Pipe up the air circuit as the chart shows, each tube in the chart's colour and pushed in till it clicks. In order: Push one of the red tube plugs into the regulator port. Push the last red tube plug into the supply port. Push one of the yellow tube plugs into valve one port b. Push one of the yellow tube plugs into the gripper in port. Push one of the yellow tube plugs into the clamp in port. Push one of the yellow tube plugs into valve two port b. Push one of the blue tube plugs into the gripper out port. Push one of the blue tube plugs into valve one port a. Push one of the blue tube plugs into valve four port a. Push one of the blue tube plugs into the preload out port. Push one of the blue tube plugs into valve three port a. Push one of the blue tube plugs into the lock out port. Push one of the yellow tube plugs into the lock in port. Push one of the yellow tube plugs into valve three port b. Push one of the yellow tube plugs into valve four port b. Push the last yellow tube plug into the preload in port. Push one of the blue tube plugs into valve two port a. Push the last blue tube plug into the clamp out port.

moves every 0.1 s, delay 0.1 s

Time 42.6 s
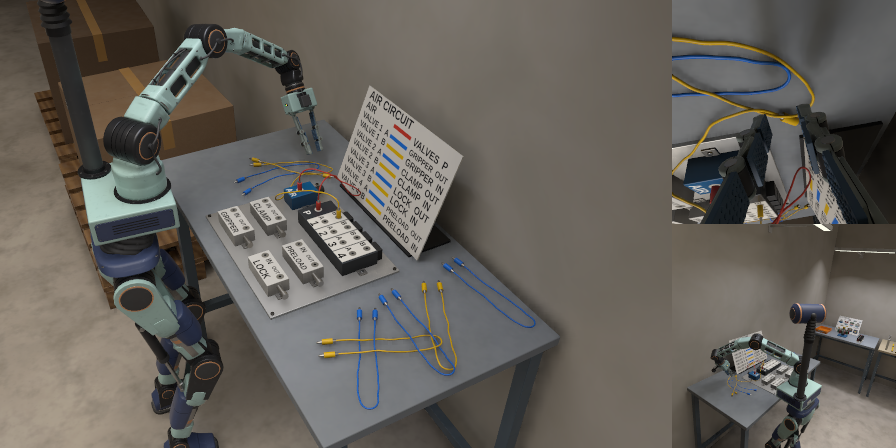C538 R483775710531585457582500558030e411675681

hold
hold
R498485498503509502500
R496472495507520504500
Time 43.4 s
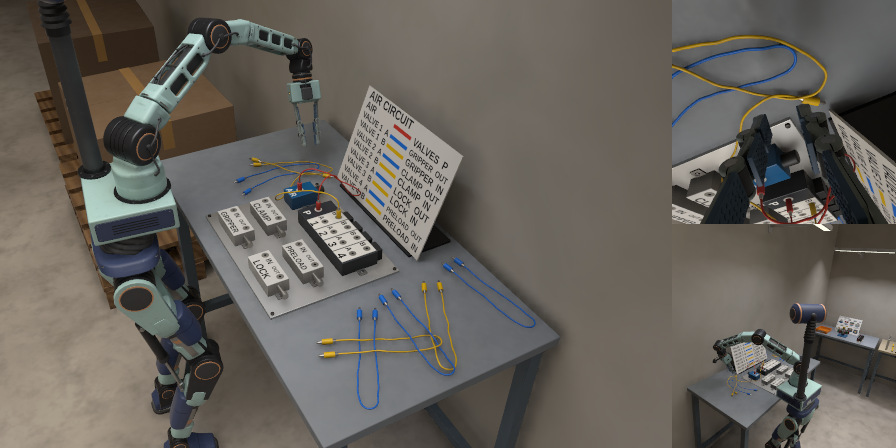C538 R480765704507593465599499517030e417664670

R488501477515535500500
R488502477514535498500
R489507477514534496500
R489513478513532495500
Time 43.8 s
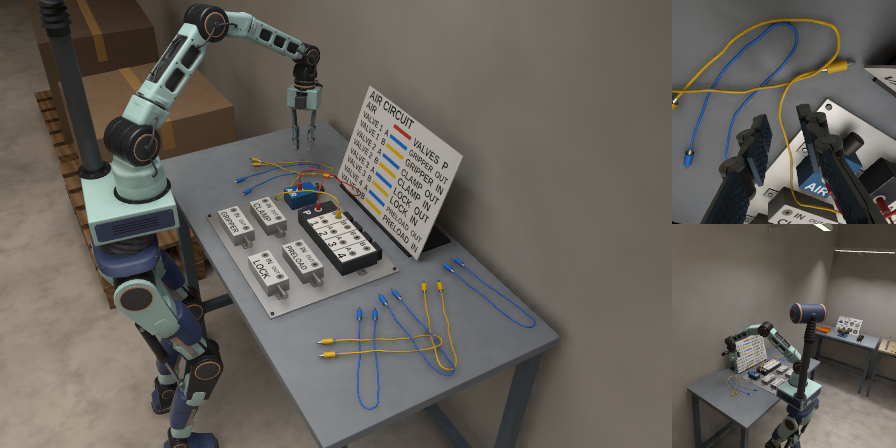C538 R475766694496599487594499465030e415650658

R492520485509524496500
R497524492505516497500
R500517497502508498500
hold
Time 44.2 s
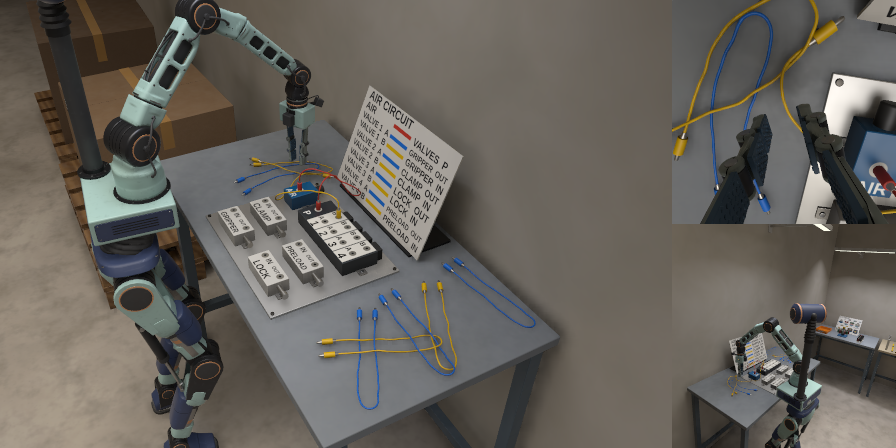C538 R472774688500600500577500437030e414647655

R499500500
Re497501504
hold
hold
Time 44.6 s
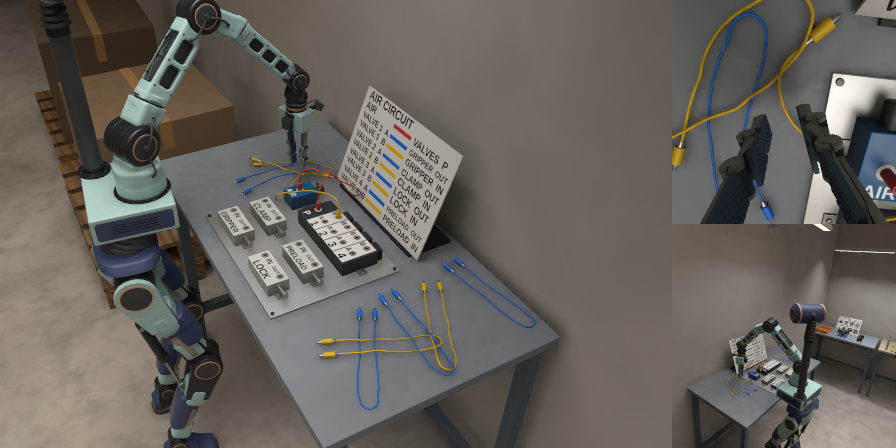C538 R472775688500600500577500436030e413648656

R500511500500499500510
R500522500
R500528500
R500525500
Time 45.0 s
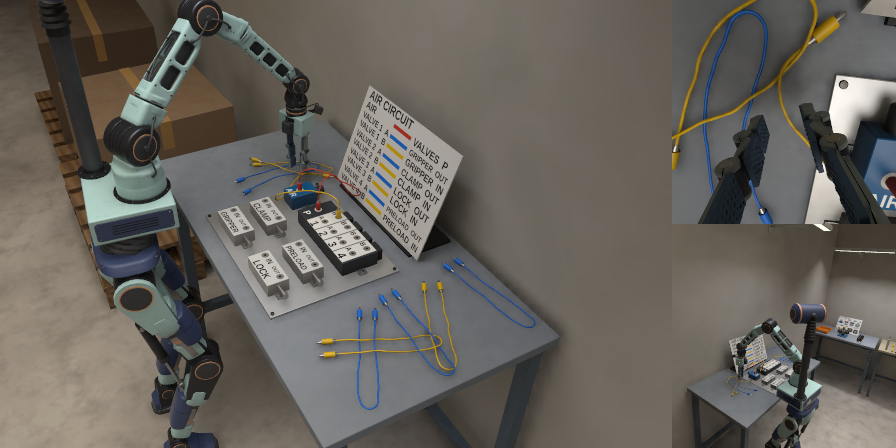C538 R472781688500600500578500437040e416651658

R500520500
R500515500
R500510500
R500505500
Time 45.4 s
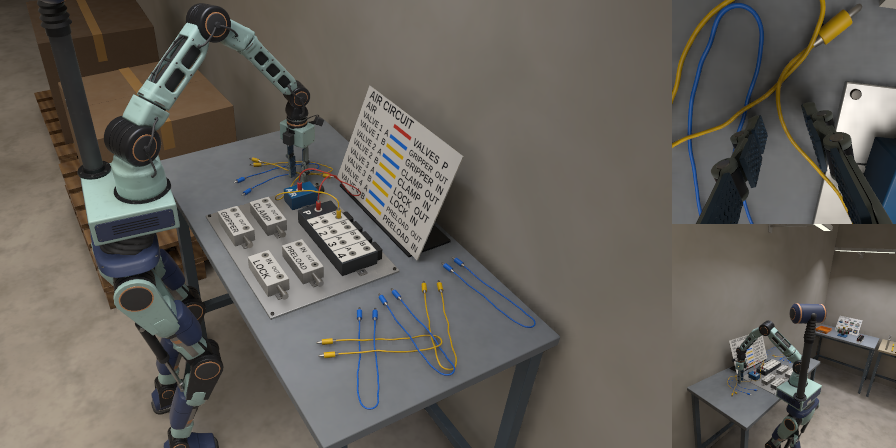C538 R472789688500600500578500437040e419655660

R500504500
hold
R500504500500500500490
R500504500500500500490
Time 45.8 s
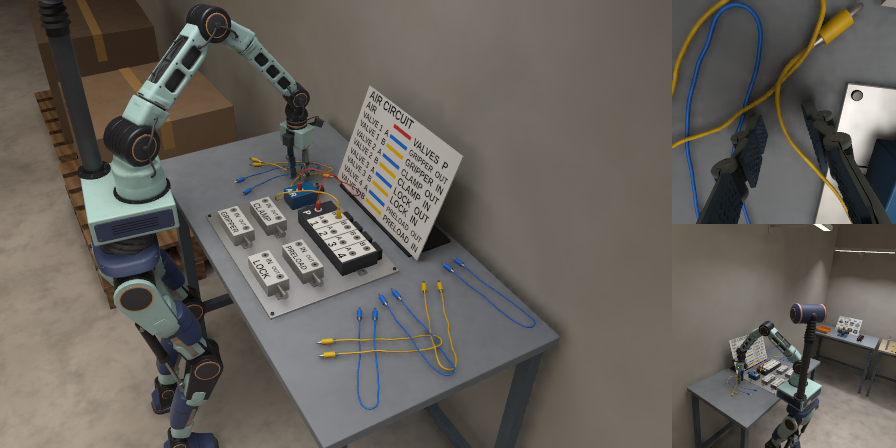C538 R472789688501600500578500437038e419655660

R500504500500500501490
R499504500500500501490
R499504501500500500490
R497504502500500500490
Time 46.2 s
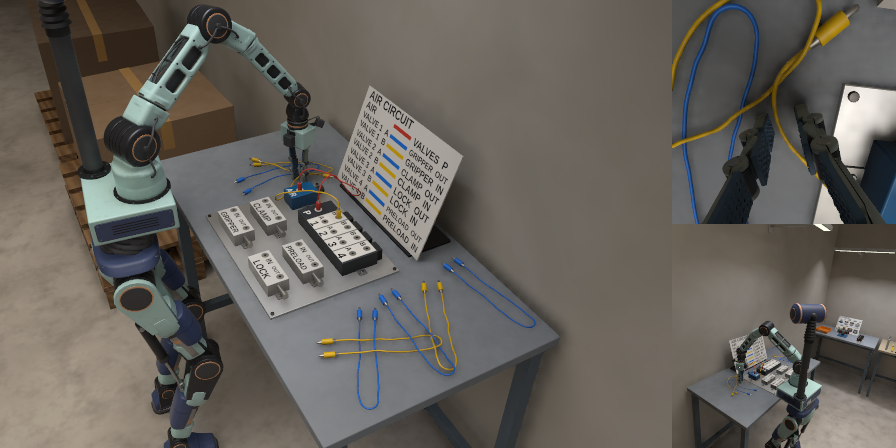C538 R473789688501600500577499437021e419655660

R497503502500500501490
R499503500500500501485
hold
hold
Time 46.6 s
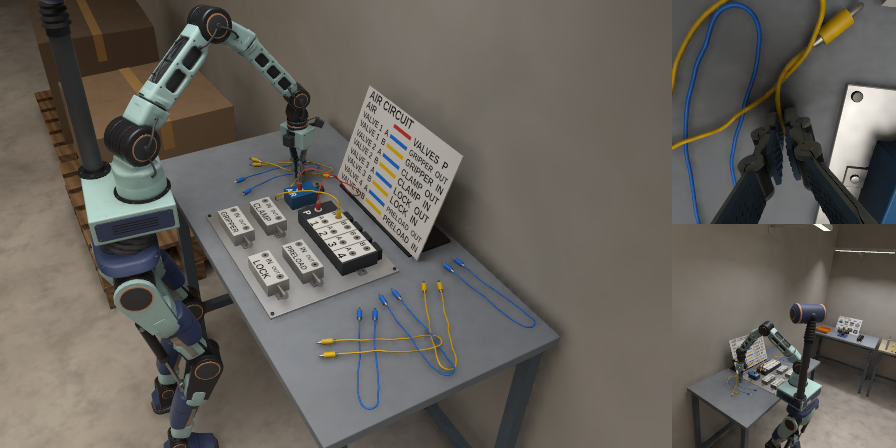C538 R472790688500600500577500437003e419655660

R494498498
R486491493
R479486487500502500500
R472487482500505500500
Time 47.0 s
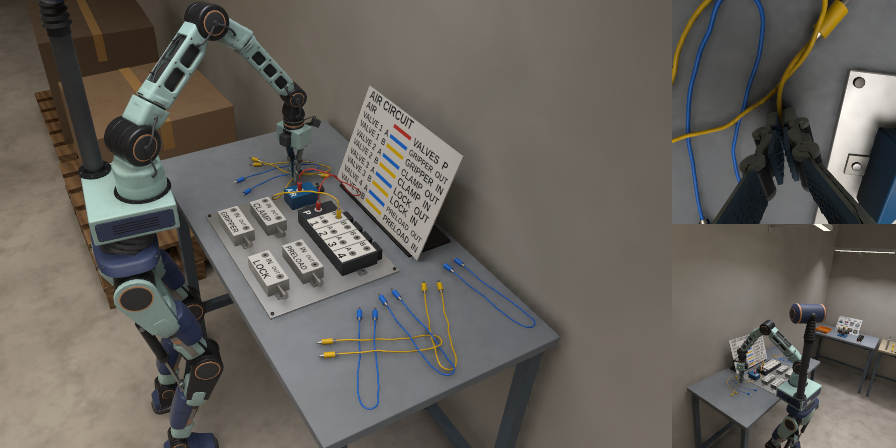C538 R465786684500600500576500435002e416650657

R469493480500508500500
R469497479499510500500
R470501480499511501500
R474504484499509501500
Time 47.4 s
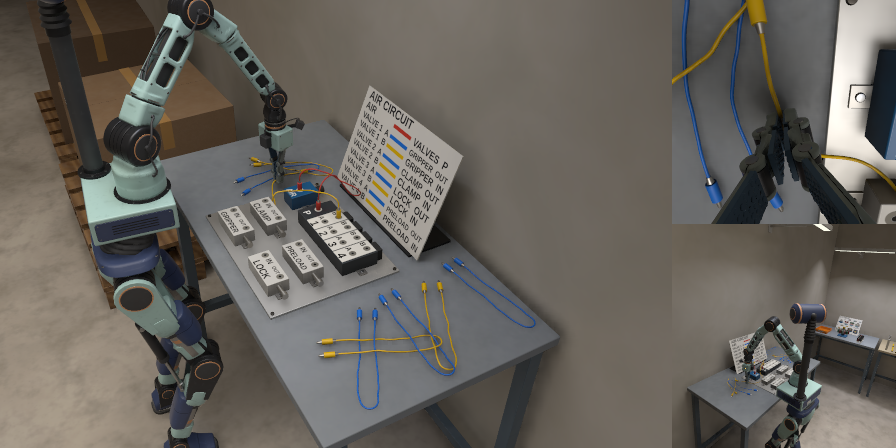C538 R454785676501600500567500426002e408643653

R481508488500506501500
R490512493500503500500
R496511497
R499507499
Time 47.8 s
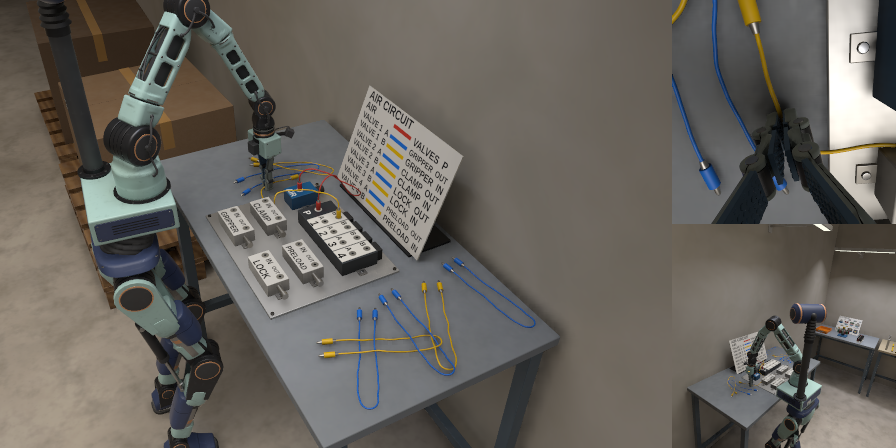C538 R448789673501600500563500422002e408643653

R500503500500500500528
R500501500
hold
hold
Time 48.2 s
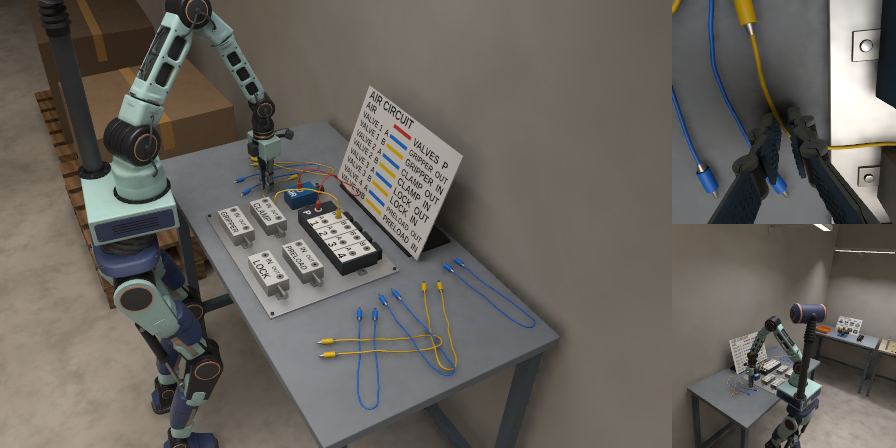C538 R448789673501600500563500422024e408643653

hold
hold
R500495500
R500484500
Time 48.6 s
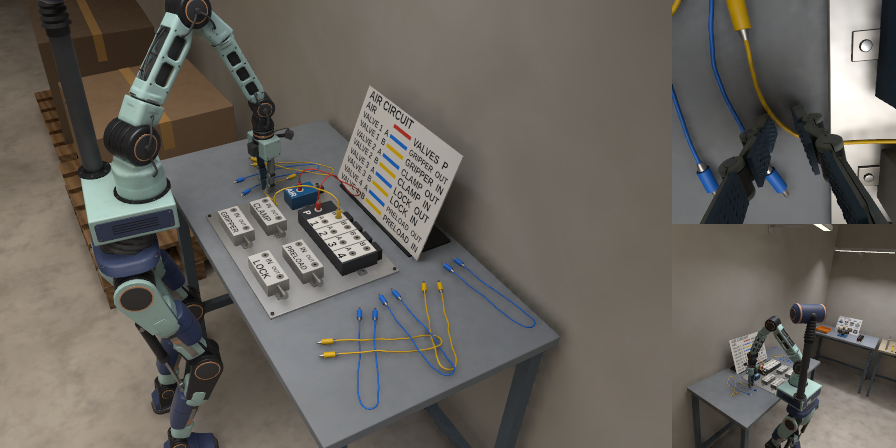C538 R448788673500600500563500422030e408643653

R500472500
R500463500
R500469500
R500486500
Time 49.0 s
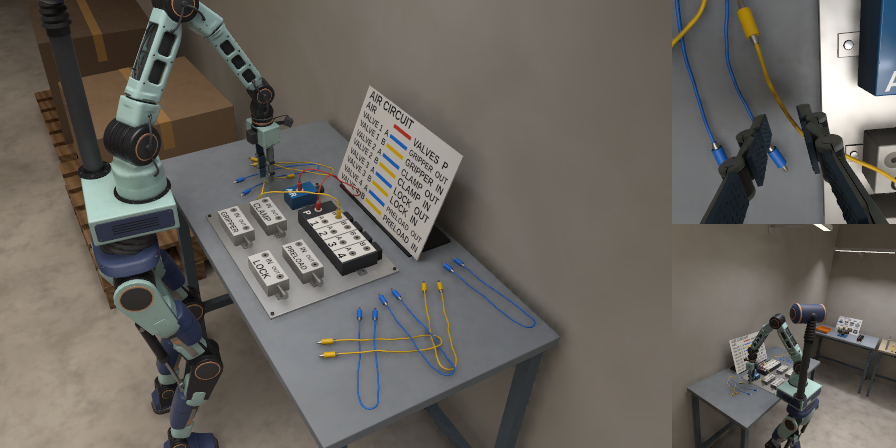C538 R448775673501600501563500422030e400636647

hold
hold
hold
hold
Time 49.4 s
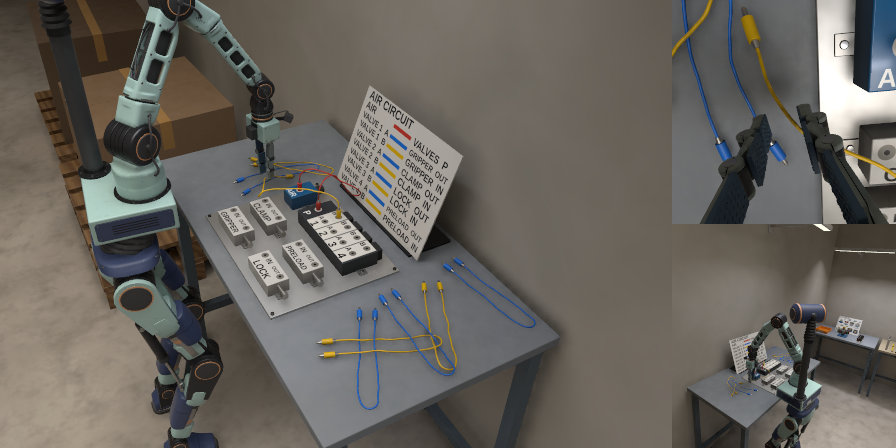C538 R448775673501600500563500422030e400636647

hold
hold
hold
hold
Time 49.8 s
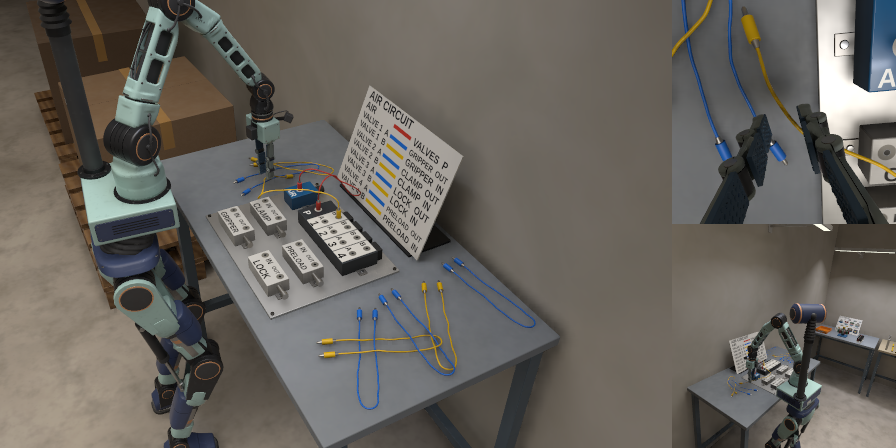C538 R448775673501600500563500422030e400636647

hold
hold
hold
R500488500499488502500
